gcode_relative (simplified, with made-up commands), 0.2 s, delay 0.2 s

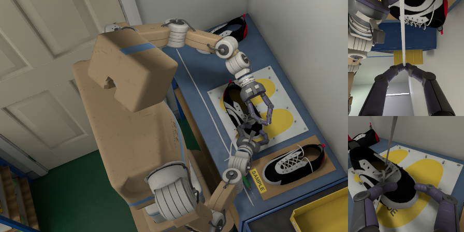R 423 -8 42, 63 63 -46, 65 -75 -12, 33, tips 0 -25 130, 0 25 131. L 428 -67 233, 6 -95 -30, 100 6 0, 0, tips 0 3 147, 0 -8 148. Base. Camera 51 -580 1660, 5 43 -90, 92 -37 -12

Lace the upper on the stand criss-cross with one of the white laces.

T1 G91 G1 X0.0 Y0.0 Z0.0 A0.0 B0.0 C0.0 S34.1
T2 G91 G1 X0.2 Y-2.7 Z2.8 A0.0 B0.0 C0.0 S0.4
